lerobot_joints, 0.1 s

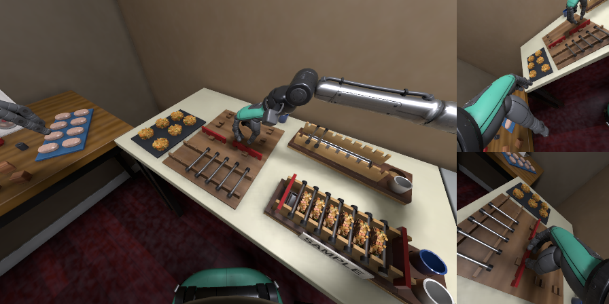R joints 97 51 -90 111 83 -51 8, 502 -69 87, 2 1 -100, 60 80 2, 17, tips 15 31 125, 24 63 125, 7 62 125, -10 40 66, -21 39 60. L joints 70 124 -48 126 125 -60 -20, 346 394 221, 0 0 -100, -90 43 0, 96, tips 15 12 123, 21 -106 124, 4 -106 125, -13 -107 122, -28 -104 102. Torso joints 232. Base. Camera 144 -3 421, 67 -2 -74, -3 -100 0
{"right_j1.pos": 96.9, "right_j2.pos": 51.5, "right_j3.pos": -90.3, "right_j4.pos": 110.8, "right_j5.pos": 83.5, "right_j6.pos": -51.2, "right_j7.pos": 8.2, "right_grip.pos": 18, "right_thumb_x.pos": 14.9, "right_thumb_y.pos": 30.7, "right_thumb_z.pos": 124.8, "right_index_x.pos": 23.5, "right_index_y.pos": 63.1, "right_index_z.pos": 125.4, "right_middle_x.pos": 6.7, "right_middle_y.pos": 62.4, "right_middle_z.pos": 125.3, "right_ring_x.pos": -9.6, "right_ring_y.pos": 40.4, "right_ring_z.pos": 66.1, "right_little_x.pos": -21.1, "right_little_y.pos": 39.1, "right_little_z.pos": 59.8, "left_j1.pos": 70.1, "left_j2.pos": 123.6, "left_j3.pos": -48.1, "left_j4.pos": 125.7, "left_j5.pos": 124.7, "left_j6.pos": -60.0, "left_j7.pos": -19.6, "left_grip.pos": 100, "left_thumb_x.pos": 15.1, "left_thumb_y.pos": 12.0, "left_thumb_z.pos": 123.1, "left_index_x.pos": 21.1, "left_index_y.pos": -105.7, "left_index_z.pos": 124.2, "left_middle_x.pos": 4.0, "left_middle_y.pos": -106.2, "left_middle_z.pos": 125.3, "left_ring_x.pos": -12.5, "left_ring_y.pos": -106.9, "left_ring_z.pos": 121.5, "left_little_x.pos": -28.1, "left_little_y.pos": -104.4, "left_little_z.pos": 102.2, "t1.pos": 231.8, "forward.pos": 0.0, "left.pos": 0.0, "turn_left.pos": 0.0}

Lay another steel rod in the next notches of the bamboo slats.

{"right_j1.pos": 97.1, "right_j2.pos": 42.3, "right_j3.pos": -92.0, "right_j4.pos": 108.8, "right_j5.pos": 77.9, "right_j6.pos": -51.1, "right_j7.pos": 16.8, "right_grip.pos": 17, "right_thumb_x.pos": 15.0, "right_thumb_y.pos": 30.0, "right_thumb_z.pos": 124.8, "right_index_x.pos": 23.5, "right_index_y.pos": 63.2, "right_index_z.pos": 125.4, "right_middle_x.pos": 6.7, "right_middle_y.pos": 62.5, "right_middle_z.pos": 125.3, "right_ring_x.pos": -9.6, "right_ring_y.pos": 40.2, "right_ring_z.pos": 65.2, "right_little_x.pos": -21.3, "right_little_y.pos": 39.5, "right_little_z.pos": 59.3, "left_j1.pos": 69.9, "left_j2.pos": 123.5, "left_j3.pos": -48.5, "left_j4.pos": 125.7, "left_j5.pos": 124.5, "left_j6.pos": -59.6, "left_j7.pos": -19.7, "left_grip.pos": 100, "left_thumb_x.pos": 15.1, "left_thumb_y.pos": 12.0, "left_thumb_z.pos": 123.1, "left_index_x.pos": 21.1, "left_index_y.pos": -105.7, "left_index_z.pos": 124.2, "left_middle_x.pos": 4.0, "left_middle_y.pos": -106.2, "left_middle_z.pos": 125.3, "left_ring_x.pos": -12.5, "left_ring_y.pos": -106.9, "left_ring_z.pos": 121.5, "left_little_x.pos": -28.1, "left_little_y.pos": -104.4, "left_little_z.pos": 102.2, "t1.pos": 233.9, "forward.pos": -0.1, "left.pos": -0.1, "turn_left.pos": 0.0}
